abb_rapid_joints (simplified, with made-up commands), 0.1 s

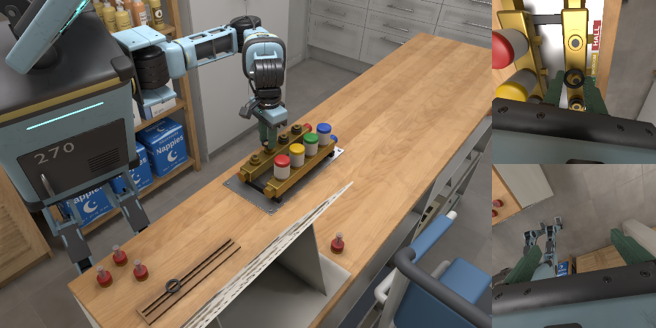R joints 40 132 6 116 -42 92 -157, 306 -394 345, 0 0 -100, 0 -100 0, 110. L joints 115 96 -87 128 -87 94 -62, 322 449 111, 0 0 -100, -100 7 0, 31. Torso joints 440. Base. Camera 989 -93 763, -62 43 -65, 59 80 -3
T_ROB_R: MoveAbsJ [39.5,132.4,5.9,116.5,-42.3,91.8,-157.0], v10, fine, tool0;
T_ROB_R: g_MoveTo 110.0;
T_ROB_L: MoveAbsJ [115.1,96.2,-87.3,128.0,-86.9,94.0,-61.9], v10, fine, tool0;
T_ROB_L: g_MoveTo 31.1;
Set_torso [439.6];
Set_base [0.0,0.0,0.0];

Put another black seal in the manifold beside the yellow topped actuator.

T_ROB_R: MoveAbsJ [39.5,132.4,5.9,116.4,-42.4,91.8,-157.0], v10, fine, tool0;
T_ROB_L: MoveAbsJ [114.1,98.2,-87.7,127.5,-87.9,93.1,-64.4], v150, fine, tool0;
T_ROB_L: g_MoveTo 1.2;
Set_base [-0.1,0.0,0.0];
